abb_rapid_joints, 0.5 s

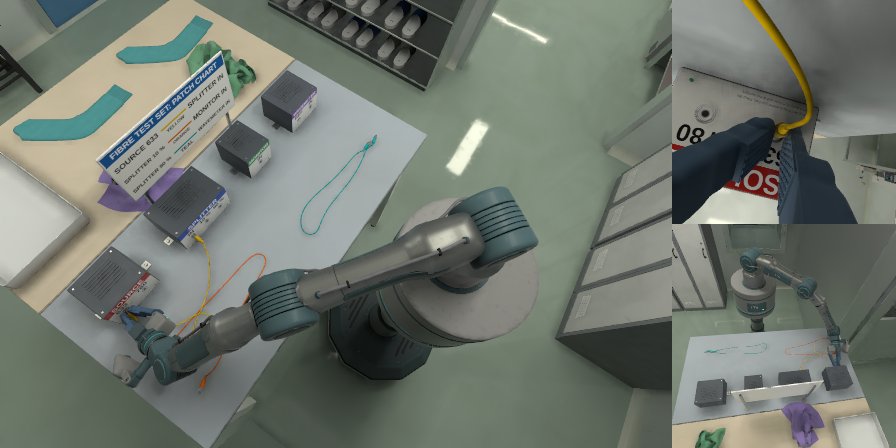R joints -50 91 49 82 -45 -47, 687 509 48, 88 -5 -48, 6 100 0, 10. Torso joints 397. Base. Camera 202 390 1082, 13 -37 -92, -86 -50 8
MoveAbsJ [-49.9,90.6,49.2,82.3,-45.2,-46.7], vmax, fine, tool0;
g_MoveTo 10.2;
Set_torso [397.4];
Set_base [0.0,0.0,0.0];

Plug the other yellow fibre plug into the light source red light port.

MoveAbsJ [-48.3,86.8,56.0,75.6,-39.4,-43.3], vmax, fine, tool0;
g_MoveTo 6.6;
Set_base [0.0,0.1,0.0];
